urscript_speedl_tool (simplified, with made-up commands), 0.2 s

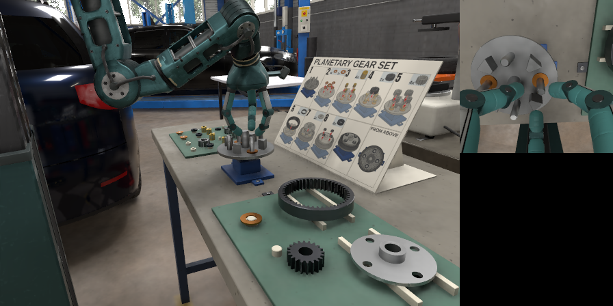R 36 195 743, 1 100 0, -22 0 -98, 36, tips 0 -26 153, 22 13 153, -23 13 153. Base. Camera 318, -2 32 95, 100 5 0

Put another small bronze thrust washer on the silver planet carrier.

speedl(in_tool([-0.111, -0.121, -0.147, 0.00, 0.00, -0.07]), a=5)
rq_move(194)
set_thumb([0.000, 0.000, 0.000])
set_index([0.000, 0.000, 0.000])
set_middle([0.005, -0.001, -0.001])
set_base([0.000, 0.000, 0.00])
